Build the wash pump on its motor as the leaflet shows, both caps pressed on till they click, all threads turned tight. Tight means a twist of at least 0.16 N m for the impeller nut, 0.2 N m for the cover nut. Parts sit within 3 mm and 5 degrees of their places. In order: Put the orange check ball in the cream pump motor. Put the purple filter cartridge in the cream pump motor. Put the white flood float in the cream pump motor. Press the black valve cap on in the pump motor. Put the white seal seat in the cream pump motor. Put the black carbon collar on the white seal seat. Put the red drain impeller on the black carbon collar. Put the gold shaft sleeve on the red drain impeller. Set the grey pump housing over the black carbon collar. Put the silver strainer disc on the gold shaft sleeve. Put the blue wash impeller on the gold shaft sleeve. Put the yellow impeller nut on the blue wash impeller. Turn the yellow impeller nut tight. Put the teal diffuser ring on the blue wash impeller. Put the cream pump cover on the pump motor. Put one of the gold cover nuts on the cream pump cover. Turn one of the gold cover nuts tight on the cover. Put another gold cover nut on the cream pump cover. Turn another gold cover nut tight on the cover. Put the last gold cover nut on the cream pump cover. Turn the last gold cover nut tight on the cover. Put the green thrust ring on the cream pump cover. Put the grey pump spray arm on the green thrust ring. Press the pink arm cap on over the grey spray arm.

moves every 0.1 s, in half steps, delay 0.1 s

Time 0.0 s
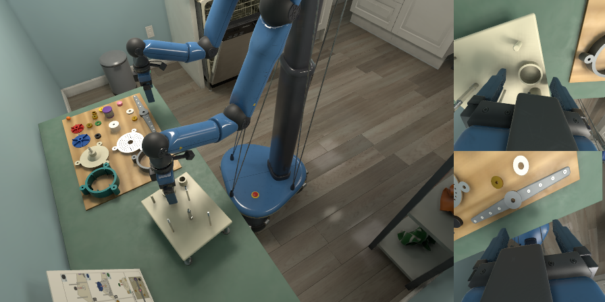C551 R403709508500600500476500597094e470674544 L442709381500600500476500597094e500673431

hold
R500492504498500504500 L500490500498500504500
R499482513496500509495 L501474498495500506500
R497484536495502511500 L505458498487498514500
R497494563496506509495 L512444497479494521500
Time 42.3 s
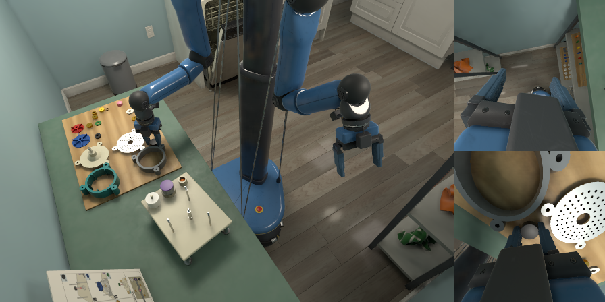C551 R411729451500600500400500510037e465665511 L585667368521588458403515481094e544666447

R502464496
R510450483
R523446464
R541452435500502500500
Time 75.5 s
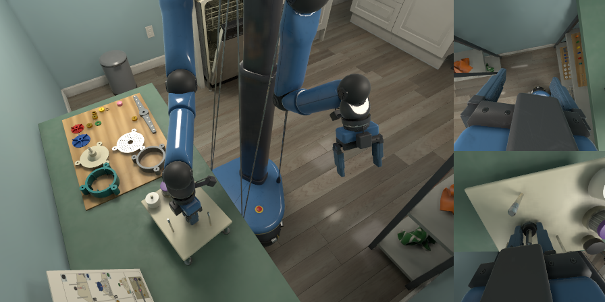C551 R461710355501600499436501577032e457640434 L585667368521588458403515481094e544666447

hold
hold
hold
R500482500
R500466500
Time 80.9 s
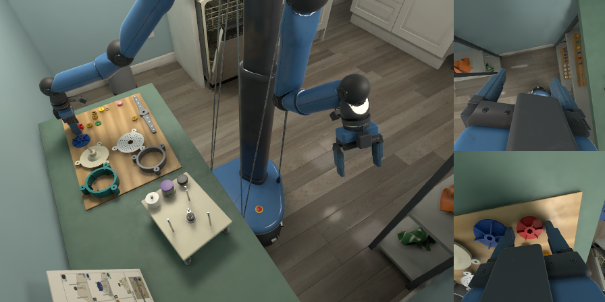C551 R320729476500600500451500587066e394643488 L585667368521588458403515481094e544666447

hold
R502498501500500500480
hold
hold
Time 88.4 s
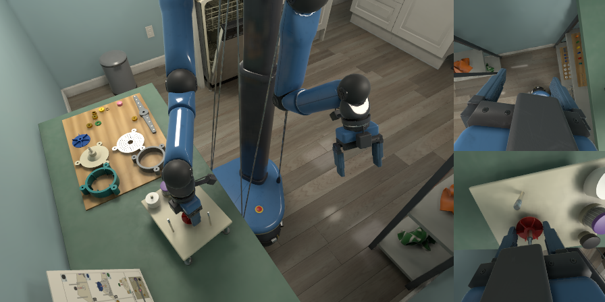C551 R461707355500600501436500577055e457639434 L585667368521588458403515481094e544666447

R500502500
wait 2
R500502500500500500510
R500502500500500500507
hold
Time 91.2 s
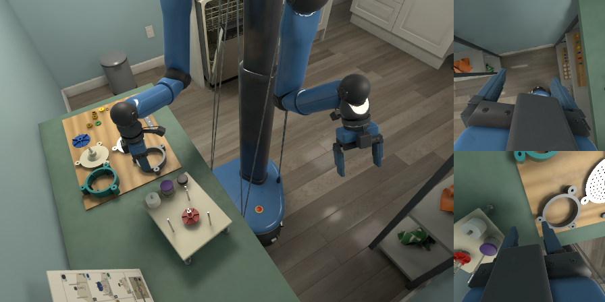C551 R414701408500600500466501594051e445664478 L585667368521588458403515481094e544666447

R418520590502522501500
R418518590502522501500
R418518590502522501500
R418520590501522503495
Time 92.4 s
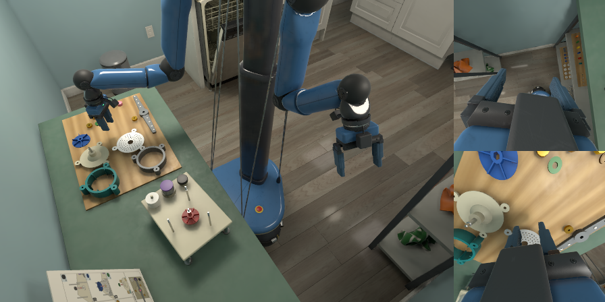C551 R360713467501600500515500599038e435664492 L585667368521588458403515481094e544666447

R416518591502520501500
R417518589501518503500
R419518588501516503500
R424516582502514501496
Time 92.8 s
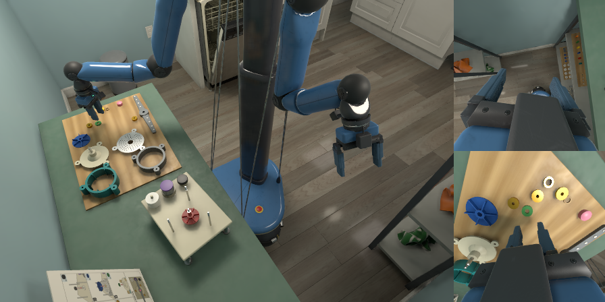C551 R341718489500600500530500595030e422661495 L585667368521588458403515481094e544666447

R437512570502510501500
R450510556502508501500
R465512537
R481512522499502502500
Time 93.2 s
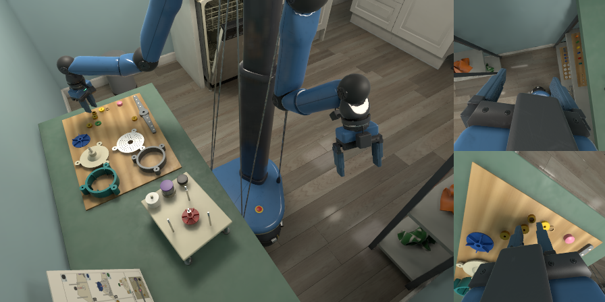C551 R331720500501600500534500594030e411656499 L584667368521588458403515481094e544666447

R493508510499502502500
hold
hold
hold
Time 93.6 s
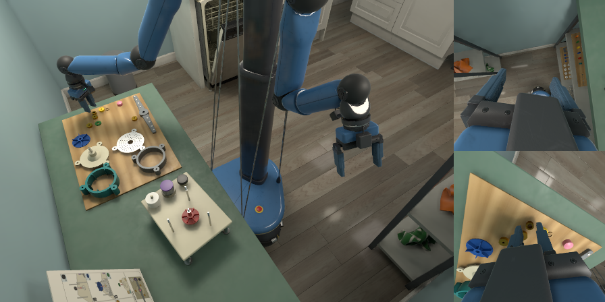C551 R331721501500600500535500594030e410655499 L585667368521588458403515481094e544666447

hold
R498510499
R499522497
R501524498
R500524500
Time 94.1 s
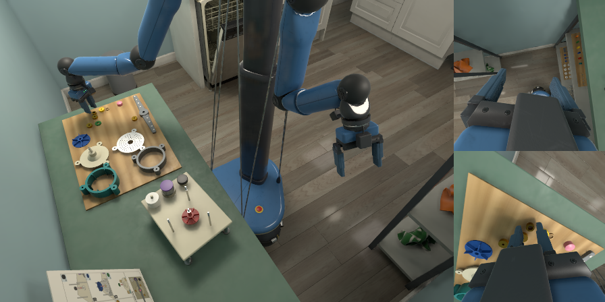C551 R331724500500600500535500594030e410655499 L585667368521588458403515481094e544666447

R500522500
R502516501
R500508500
hold
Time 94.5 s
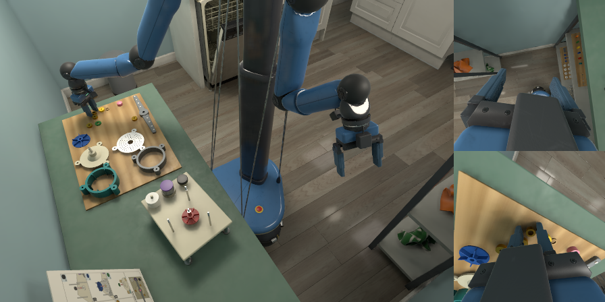C551 R331728500500600500535500594030e409655499 L585667368521588458403515481094e544666447

hold
R500500500500500500470
hold
hold
R500498500
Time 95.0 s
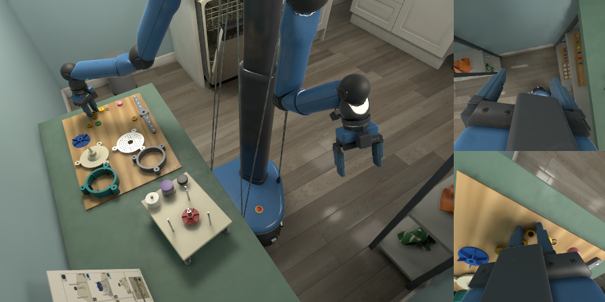C551 R331729500500600500535500594021e409655499 L585667368521588458403515481094e544666447

hold
hold
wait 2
R503484499
R504468495
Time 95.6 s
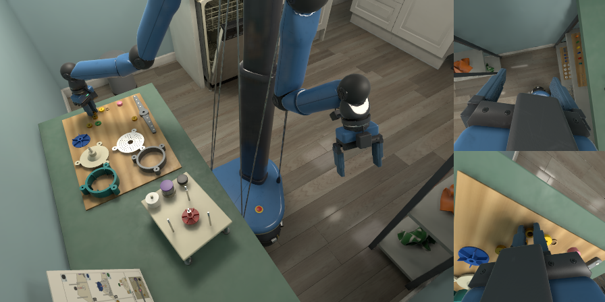C551 R331727500500600500535500594019e410655499 L585667368521588458403515481094e544666447

R515466483500498500500
R528470469500496500500
R545476450500492500500
R560482433501490498500
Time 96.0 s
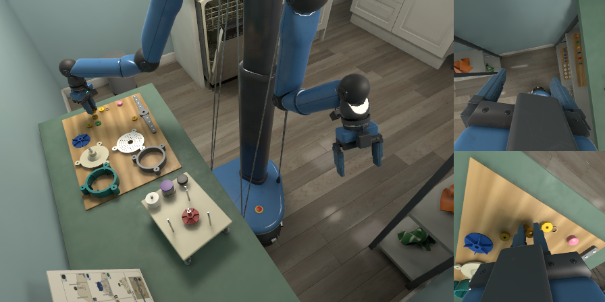C551 R337721493500600500532500595019e417658497 L585667368522588458403515481094e544666447

R570484420501488498500
R575482414500486500500
R579480411498484499500
R581480412498482499500
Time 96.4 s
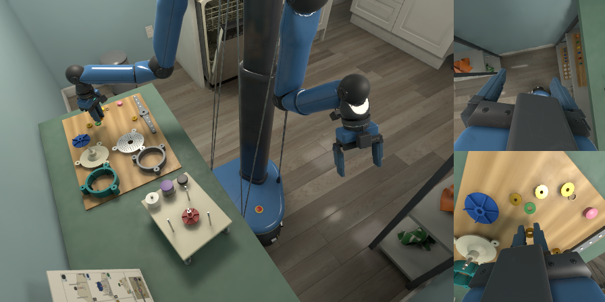C551 R353716475499600500522500598019e431663493 L585667368522588458403515481094e544666447

R579482411499482497500
R579482411499482497500
R579482411498480499500
R579482411500480500500
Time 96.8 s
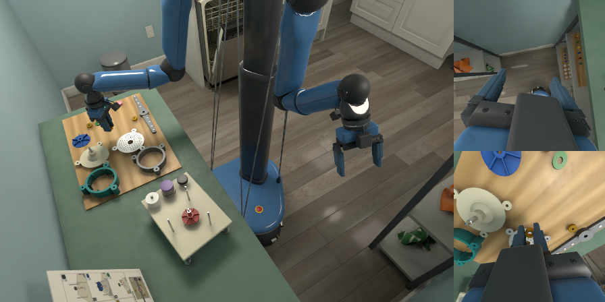C551 R370712455500600500508500600019e441665492 L585667368522588458403515481094e544666447

R577480410500480500500
R579480411499480497500
R580482409499480497500
R578482408498480499500
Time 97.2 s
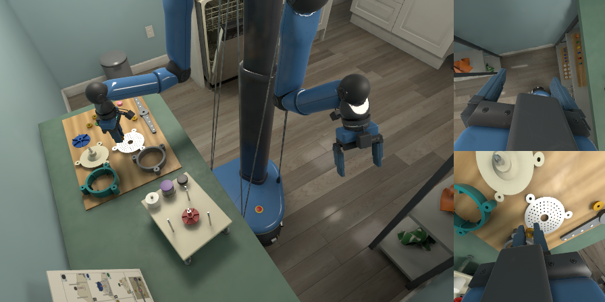C551 R390707433499600501490499600019e444665489 L585667368522588458403515481094e544666447

R577480410498480499500
R577480410499480497500
R578480408499482497500
R578480408498484499500
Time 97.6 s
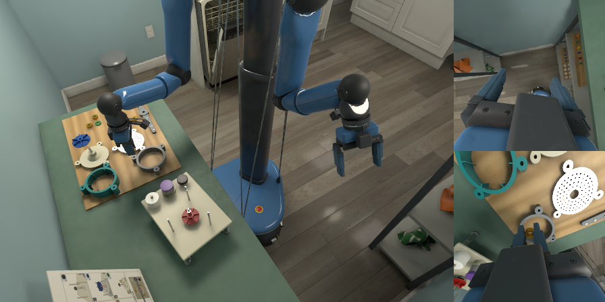C551 R407703414500600501476499597019e444664482 L585667368522588458403515481094e544666447

R580480409498484499500
R580480409499484497500
R578480408501484498500
R578480408500484500500
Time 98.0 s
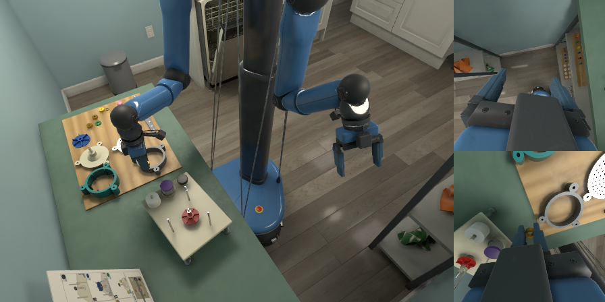C551 R425699394500600501464499593019e445661470 L585667368522588458403515481094e544666447

R578482408498486499500
R578482408498488499500
R580482409498486499500
R580482409498482499500
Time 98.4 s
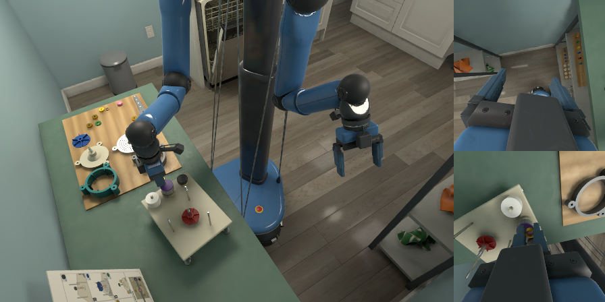C551 R440696376500600501456499590019e449654453 L585667368522588458403515481094e544666447

R576484412498482499500
R571484418498484499500
R561486431498486499500
R547490447498490499500
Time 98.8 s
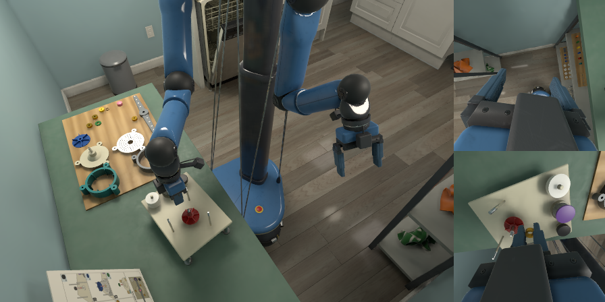C551 R455693359500600501445499584019e455643438 L585667368521588458403515481094e544666447

R530498463
R516504479498498499500
R506504492
hold
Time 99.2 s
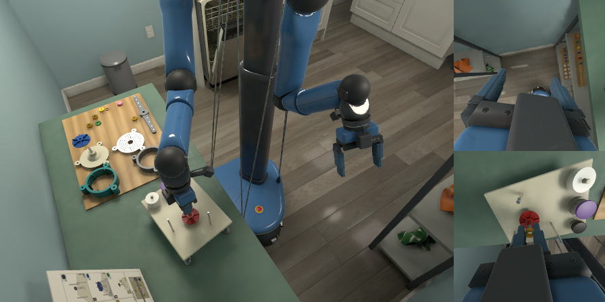C551 R460693353500600500443500582019e457639433 L585667368521588458403515481094e544666447

hold
hold
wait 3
R500502500
R500506500
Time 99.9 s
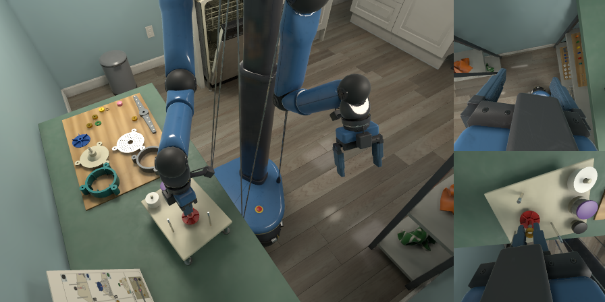C551 R460693353500600500443500582019e457639433 L585667368521588458403515481094e544666447

R500508500
R500508500
R500508500
R499510502
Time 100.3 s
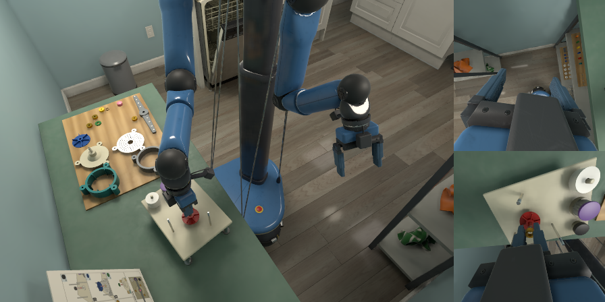C551 R460696353500600500443500582019e457639433 L585667368521588458403515481094e544666447

R499510502
R500510500
R500508500
R500508500
